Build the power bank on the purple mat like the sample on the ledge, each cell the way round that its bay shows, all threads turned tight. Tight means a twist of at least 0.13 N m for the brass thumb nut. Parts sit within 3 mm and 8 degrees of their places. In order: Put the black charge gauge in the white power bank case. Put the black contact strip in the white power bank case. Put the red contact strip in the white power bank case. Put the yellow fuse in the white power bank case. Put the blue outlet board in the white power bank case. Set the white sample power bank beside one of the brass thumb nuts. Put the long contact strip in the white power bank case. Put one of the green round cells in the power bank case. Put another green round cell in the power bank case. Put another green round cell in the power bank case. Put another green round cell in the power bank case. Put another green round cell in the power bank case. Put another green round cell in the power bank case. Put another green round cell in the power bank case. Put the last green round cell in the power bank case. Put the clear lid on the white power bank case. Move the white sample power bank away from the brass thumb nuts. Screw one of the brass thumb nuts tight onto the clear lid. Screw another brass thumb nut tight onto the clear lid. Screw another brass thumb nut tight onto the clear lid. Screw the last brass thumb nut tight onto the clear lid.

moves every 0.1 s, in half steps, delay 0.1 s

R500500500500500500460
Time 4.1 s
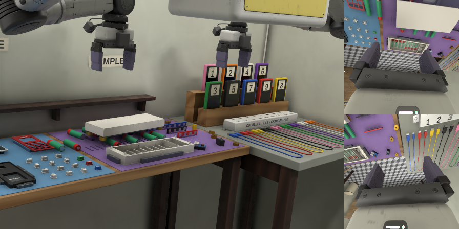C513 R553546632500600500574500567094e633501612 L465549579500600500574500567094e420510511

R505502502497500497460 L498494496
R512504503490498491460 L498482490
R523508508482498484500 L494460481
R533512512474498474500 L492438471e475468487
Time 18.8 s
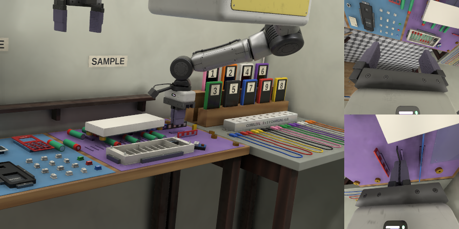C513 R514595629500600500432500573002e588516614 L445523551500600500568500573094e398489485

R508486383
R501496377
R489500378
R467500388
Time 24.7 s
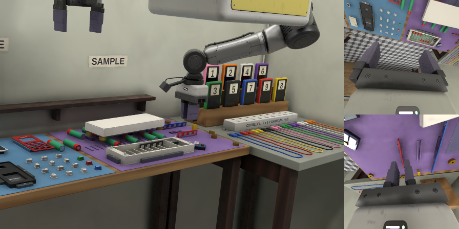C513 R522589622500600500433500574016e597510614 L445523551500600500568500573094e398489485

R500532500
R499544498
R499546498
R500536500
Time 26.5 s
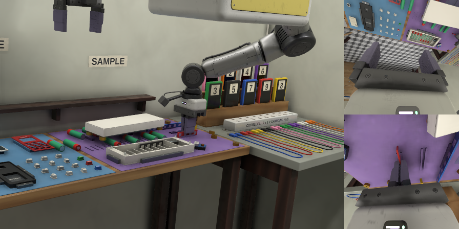C513 R522600622500600500433500575002e594516612 L445523551500600500568500573094e398489485

R475460467
R453462436
R432474409
R423488398
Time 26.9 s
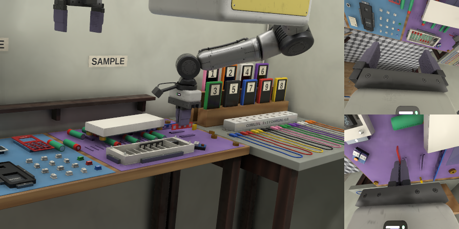C513 R515592612500600500433500575002e593516613 L445523551500600500568500573094e398489485

R419496393
R418500392e421554478
R421502393500498500500
R422500394
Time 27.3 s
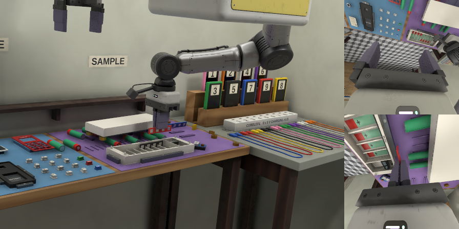C513 R498591589500600500433500575002e578527609 L445523551500600500568500573094e398489485

R430500404
R438502416
R449506433
R463508449
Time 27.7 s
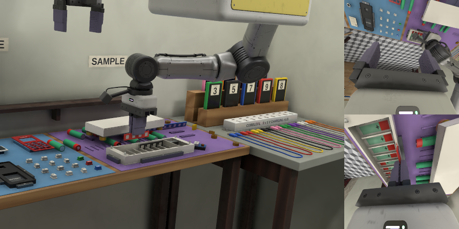C513 R483591570500600500433500574002e560537601 L445523550500600500568500573094e398489485

R478506468
R489506485
R496506495
R498504496
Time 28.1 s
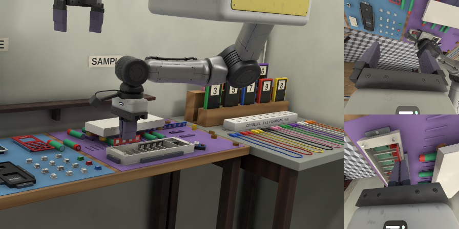C513 R479593564500600500433500574002e554541596 L445523551500600500568500573094e398489485

hold
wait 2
R501502502
R501504502
R503506501
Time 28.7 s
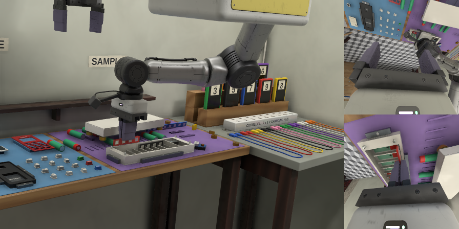C513 R479593563500600500433500574002e553541596 L445523551500600500568500573094e398489485

R502506499
R499506498
R497504497
R497504499
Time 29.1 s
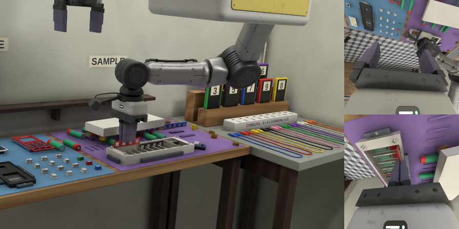C513 R479594563500600500433500574002e553541595 L445523551500600500568500573094e398489485

R500506500
R500508500
R501510502
R499510503
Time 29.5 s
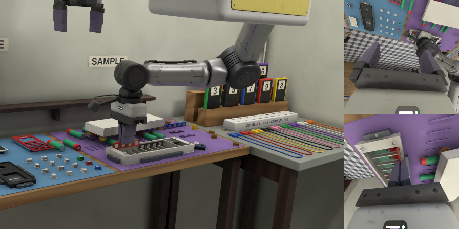C513 R478596563500600500433500574002e553541595 L445523551500600500568500573094e398489485

R499510503
R500506500
hold
hold
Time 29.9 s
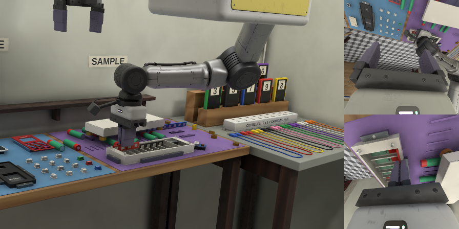C513 R478598563500600500433500574002e553542594 L445523551500600500568500573094e398489485

R500502500500500500510
hold
hold
hold
hold
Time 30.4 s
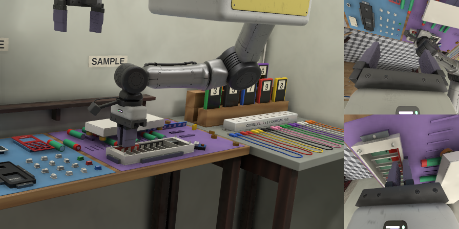C513 R478597563500600500433500574011e553542595 L445523550500600500568500573094e398489485

hold
R501494502500502500500
R502478504
R510464518500518500507
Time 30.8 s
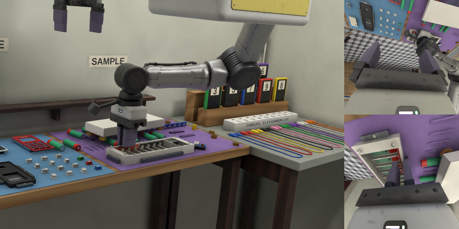C513 R479597563500600500433500574012e554542595 L445523550500600500568500573094e398489485

R528460549500550500500
R548468575500578500500
R560484594500594500500
R563496599500602500500
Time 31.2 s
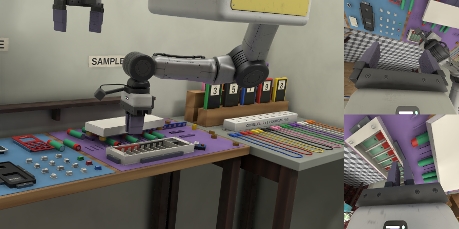C513 R484589573500600500461500592012e562540598 L445523550500600500568500573094e398489485

R562500602500606500500
R562500602500606500500
R564500603500606500500
R564502603500606500500
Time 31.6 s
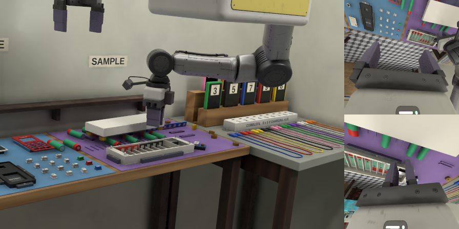C513 R498589594500600500537501593019e579538598 L445523550500600500568500573094e398489485

R562502602500604500500
R562500602500604500500e542488497
R562500602502604499500e534488498
R560500598502602499500
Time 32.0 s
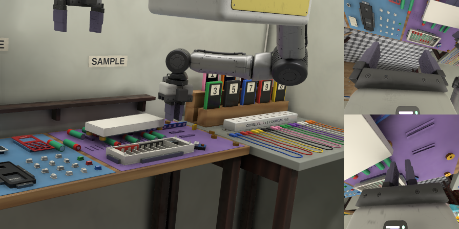C513 R511589617499600499592501539019e591535597 L445523550500600500568500573094e398489485

R557500591500596500500
R549502579500584500500
R539502566500568500500
R530500548500550500500
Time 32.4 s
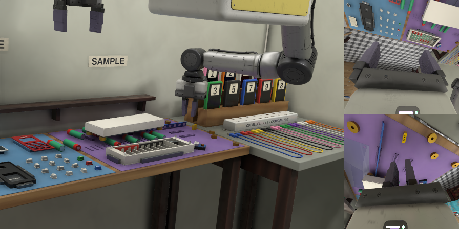C513 R524589636499600500595500469019e594535596 L445523551500600500568500573094e398489485

R520500531502532499500
R510500518502520499500
R504500509500510500500
hold
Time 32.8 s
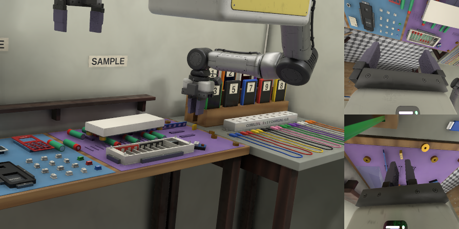C513 R529589644499600500583500444019e594535595 L445523551500600500568500573094e398489485

hold
hold
R500514500
R500530500
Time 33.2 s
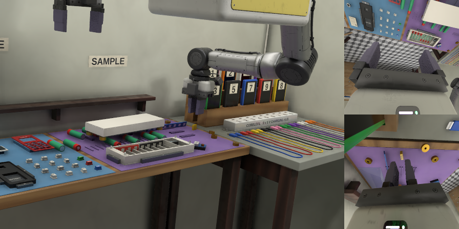C513 R529589645499600500582500443019e594535595 L445523551500600500568500573094e398489485

R501544497
R499546498501500497500
R500536500
R500520500
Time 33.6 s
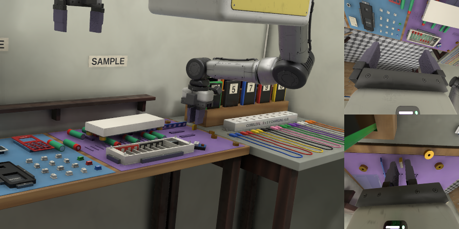C513 R529598644501600500582500443019e592537594 L445523550500600500568500573094e398489485

hold
hold
R498500501501500502481
hold
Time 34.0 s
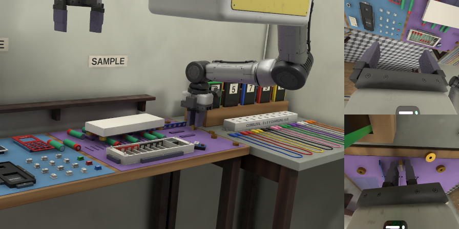C513 R529600644501600500582500443019e591538593 L445523551500600500568500573094e398489485

R500500500
hold
hold
hold
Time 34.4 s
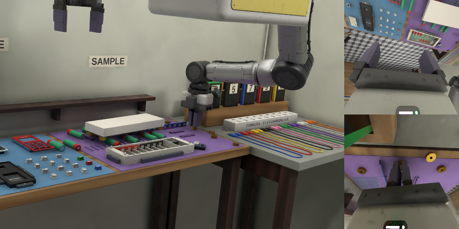C513 R529600644500600500582500443006e591538593 L445523551500600500568500573094e398489485

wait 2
R500484500
R498468496500494500500
R492456477499466498500
R483452455499436498500
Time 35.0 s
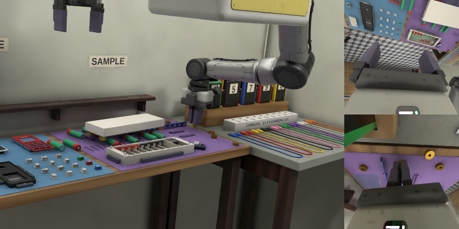C513 R529598644500600501582501443006e592537594 L445523550500600500568500573094e398489485

R478466440498412501500
R475488432498400501500
R474498429498396501500
R474500429500396500500
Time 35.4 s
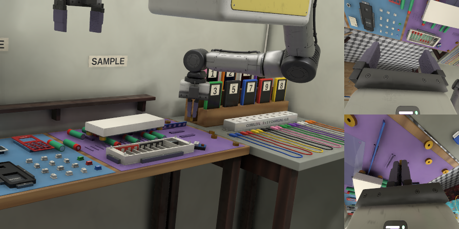C513 R525590633500600500600500501006e597533596 L445523551500600500568500573094e398489485

R474500430500396500500
R474500430500396500500
R474500430499396498500
R474500430499396498500
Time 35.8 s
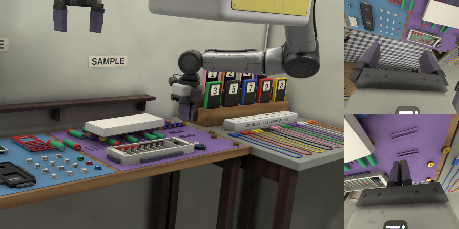C513 R519589617500600501570500571006e598530599 L445523551500600500568500573094e398489485

R474500429498396501500
R474500429498396501500
R474500429498396501500
R473500433500398500500
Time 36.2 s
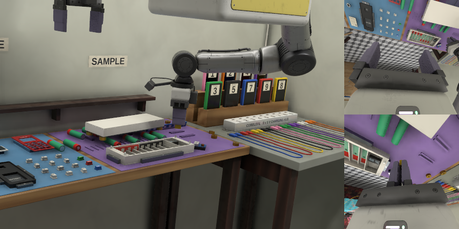C513 R513590602500600500500500600006e594529602 L445523551500600500568500573094e398489485

R477502442500412500500
R482506453500430500500
R490514472500458500500
R497520488500484500500
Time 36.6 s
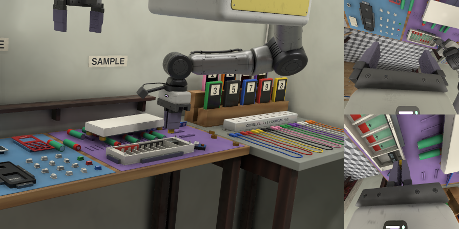C513 R508590589500600500439500579006e587530604 L445523550500600500568500573094e398489485

R499520498
R500520500498500501500
R500518500
R500514500500500500500
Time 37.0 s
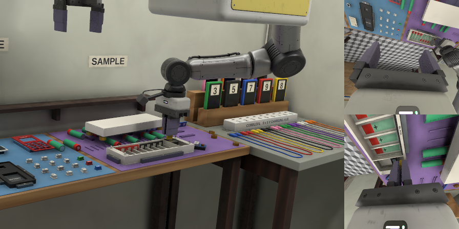C513 R508594588500600500433500574006e586531603 L445523551500600500568500573094e398489485

R500508500
hold
hold
R501502502
R501506502
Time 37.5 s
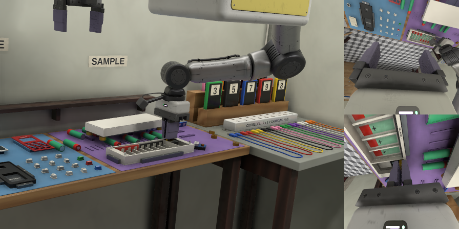C513 R508596588500600500433500574006e586532602 L445523551500600500568500573094e398489485

R500508500
R500506500
R500504500
hold
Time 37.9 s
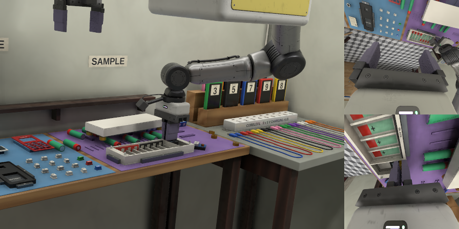C513 R508598588500600500433500574006e586532602 L445523551500600500568500573094e398489485

hold
R500500500
hold
hold
hold
R500500500500500500510
R500500500500500500507
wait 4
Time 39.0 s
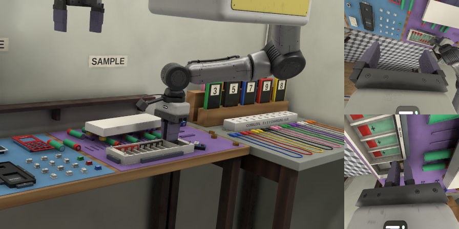C513 R508597588500600500433500574013e586532602 L445523551500600500568500573094e398489485

R500496500
R503484501
R511470506500490500510
R535460515500468500500
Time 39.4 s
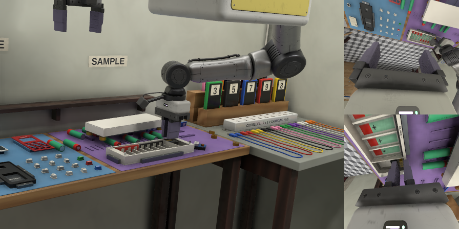C513 R508595588500600500432500574013e587532602 L445523550500600500568500573094e398489485

R556462524500450500500
R569476529500440500500
R568490527500440500500
R557498521500448500500
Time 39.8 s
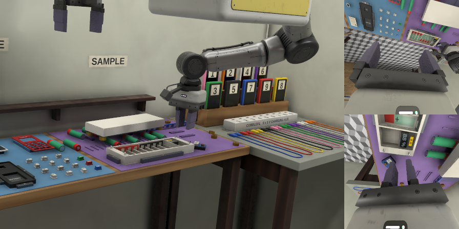C513 R520589593500600500410500544023e596521608 L445523551500600500568500573094e398489485

R542500517499460498500
R526500510499474498500
R516500506500486500500
hold
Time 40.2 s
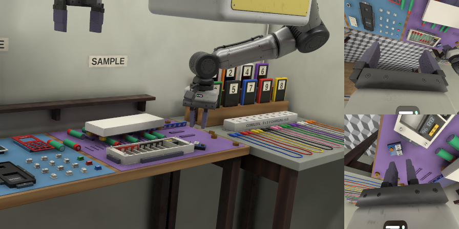C513 R528588596500600500402500520023e603512610 L445523551500600500568500573094e398489485

R503502501500498500500
hold
hold
R500514500
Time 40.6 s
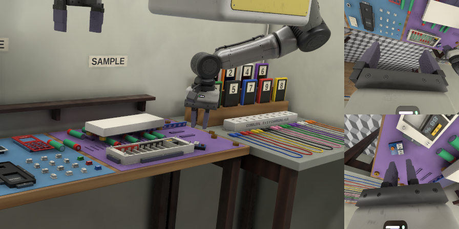C513 R529589596500600500401500517023e603511610 L445523551500600500568500573094e398489485

R500530500
R499544498
R497548499
R500536500
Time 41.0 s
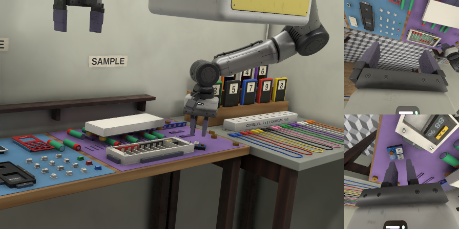C513 R529596596500600499401500517023e602514609 L445523551500600500568500573094e398489485

R500520500
R501508502502500499500
R500502500
hold
